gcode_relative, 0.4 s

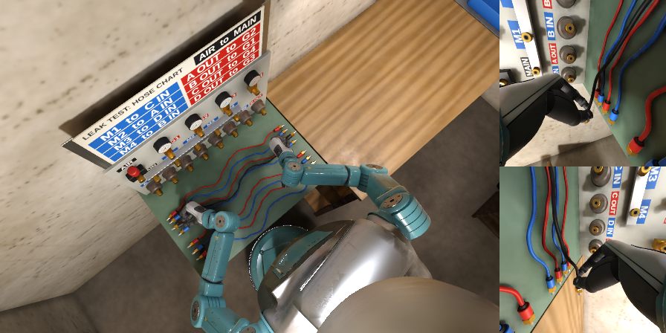R 455 -264 932, 15 -70 -70, 98 19 3, 0, tips 14 37 124, 16 55 125, 7 45 62. L 457 233 932, 7 71 -71, -100 7 -2, 0, tips 16 -37 125, 19 -55 127, 6 -45 63. Base. Camera 235 106 2104, 19 -16 -97, -64 -77 0

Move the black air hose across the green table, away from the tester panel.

T1 G91 G1 X-35.6 Y1.0 Z-34.4 A-0.4 B0.3 C-2.5 S0.5
T1 M100 (thumb) -0.1 -5.4 2.3
T1 M100 (index) 0.1 3.8 2.3
T2 G91 G1 X-34.7 Y-0.5 Z-33.7 A0.5 B0.1 C2.3 S0.0
T2 M100 (thumb) -1.4 7.1 3.8
T2 M100 (index) -2.0 -7.6 4.7
